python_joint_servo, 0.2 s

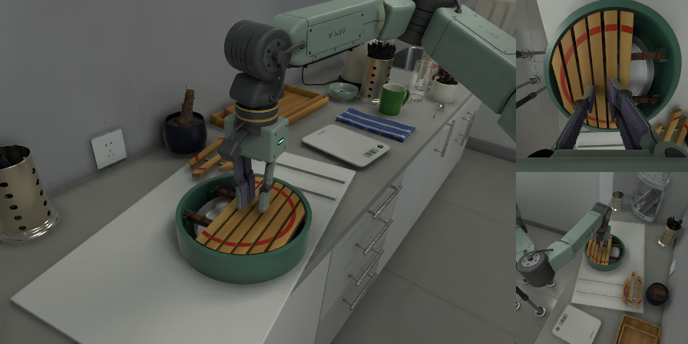R joints 50 105 -87 119 -75 85 -18, 636 83 92, 0 0 -100, 100 -4 0, 22. Torso joints 585. Base. Camera 402 524 467, 39 -74 -54, -88 -48 2
arm.servo_j([0.867, 1.833, -1.514, 2.077, -1.310, 1.491, -0.321])
arm.gripper.move(0.022)
torso.move(0.585)
base.move(0.000, 0.000, 0.000)

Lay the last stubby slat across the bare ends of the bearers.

arm.servo_j([0.902, 1.864, -1.524, 2.033, -1.284, 1.479, -0.091])
